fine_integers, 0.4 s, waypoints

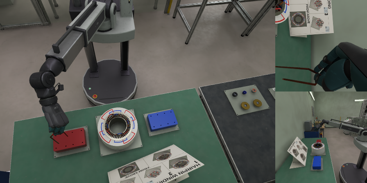R 814 -212 313, 42 -39 -82, 69 73 0, 0, tips 15 40 122, 24 53 121, 5 52 122, -8 29 70, -16 29 61. Base. Camera 1056 53 1081, -46 12 -88, 12 99 7
81391,-21152,31282,9454,23741,-2970,0,1505,3992,12155,2370,5283,12062,516,5200,12222,-799,2869,6988,-1590,2936,6124,0,0,0

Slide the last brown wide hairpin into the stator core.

78216,-12212,31337,3633,25187,-1041,0,1730,5700,11455,2192,4594,11765,554,4484,11832,-823,2863,6709,-1513,2972,6308,-1,3,0
